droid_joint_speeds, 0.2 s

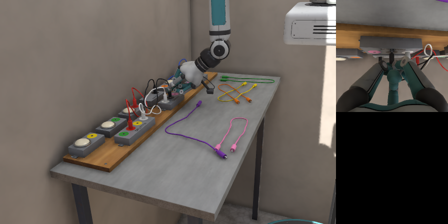R joints 6 58 124 -15 -51 -35, 585 -4 71, 74 12 -66, 45 64 62, 22, tips 0 22 112, -6 5 129, 1 12 144, 16 -18 84, -14 3 144. Torso joints 884. Base. Camera 78 1074 473, 41 -83 -38, -91 -42 -5

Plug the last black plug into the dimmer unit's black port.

[0.00, 0.08, -0.04, 0.01, -0.01, -0.02, 0.95, 0.000, 0.000, 0.007, -0.002, 0.001, -0.007, 0.000, 0.000, 0.000, 0.000, 0.000, 0.000, 0.000, 0.000, 0.000, -0.001, 0.000, 0.000, 0.00]
